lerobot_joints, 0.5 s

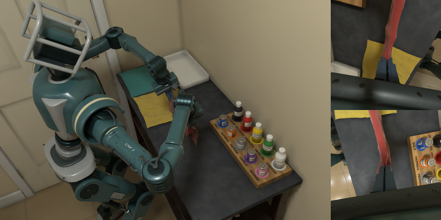R joints 60 89 -56 128 -86 72 -39, 374 -311 967, 26 26 -93, 95 -23 20, 2. L joints 97 -6 -93 85 -95 86 -12, 417 -127 967, 21 -3 -98, -95 22 -21, 2. Torso joints 369. Base. Camera -149 -1012 1897, 37 62 -69, 80 -59 -11
{"right_j1.pos": 59.8, "right_j2.pos": 88.8, "right_j3.pos": -55.9, "right_j4.pos": 128.2, "right_j5.pos": -85.9, "right_j6.pos": 72.1, "right_j7.pos": -39.0, "right_grip.pos": 2, "left_j1.pos": 97.1, "left_j2.pos": -5.6, "left_j3.pos": -92.5, "left_j4.pos": 84.7, "left_j5.pos": -94.6, "left_j6.pos": 86.0, "left_j7.pos": -12.4, "left_grip.pos": 2, "t1.pos": 369.5, "forward.pos": 0.0, "left.pos": 0.0, "turn_left.pos": 0.0}

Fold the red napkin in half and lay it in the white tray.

{"right_j1.pos": 60.1, "right_j2.pos": 85.6, "right_j3.pos": -55.4, "right_j4.pos": 128.9, "right_j5.pos": -89.0, "right_j6.pos": 72.2, "right_j7.pos": -35.6, "right_grip.pos": 0, "left_j1.pos": 97.8, "left_j2.pos": -2.8, "left_j3.pos": -93.2, "left_j4.pos": 87.4, "left_j5.pos": -96.1, "left_j6.pos": 85.8, "left_j7.pos": -12.6, "left_grip.pos": 0, "t1.pos": 369.5, "forward.pos": 0.1, "left.pos": 0.1, "turn_left.pos": 0.0}
